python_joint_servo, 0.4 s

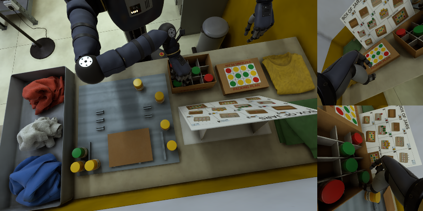R joints 93 16 -98 116 48 -90 71, 482 9 89, 17 -30 -94, 91 42 3, 37, tips 15 11 124, 15 80 126, 7 45 62, -10 43 56, -22 42 50. L joints 75 88 -65 116 88 -63 10, 473 378 153, 0 0 -100, -94 33 0, 13, tips 15 -27 124, 15 -66 125, 7 -44 74, -10 -40 66, -22 -39 59. Torso joints 578. Base. Camera 729 -193 733, -27 8 -96, 47 88 -6
right.servo_j([1.631, 0.279, -1.708, 2.024, 0.830, -1.572, 1.246])
right.gripper.move(0.037)
right.move_thumb(0.015, 0.011, 0.124)
right.move_index(0.015, 0.080, 0.126)
right.move_middle(0.007, 0.045, 0.062)
right.move_ring(-0.010, 0.043, 0.056)
right.move_little(-0.022, 0.042, 0.050)
left.servo_j([1.308, 1.536, -1.139, 2.030, 1.527, -1.092, 0.183])
left.gripper.move(0.013)
left.move_thumb(0.015, -0.027, 0.124)
left.move_index(0.015, -0.066, 0.125)
left.move_middle(0.007, -0.044, 0.074)
left.move_ring(-0.010, -0.040, 0.066)
left.move_little(-0.022, -0.039, 0.059)
torso.move(0.578)
base.move(0.000, 0.000, 0.000)

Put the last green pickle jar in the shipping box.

right.servo_j([1.640, 0.280, -1.695, 2.025, 0.845, -1.578, 1.238])
right.gripper.move(0.015)
right.move_thumb(0.016, 0.021, 0.123)
right.move_index(0.016, 0.070, 0.124)
right.move_middle(0.007, 0.043, 0.071)
right.move_ring(-0.010, 0.041, 0.063)
right.move_little(-0.021, 0.039, 0.057)
left.move_ring(-0.010, -0.041, 0.065)
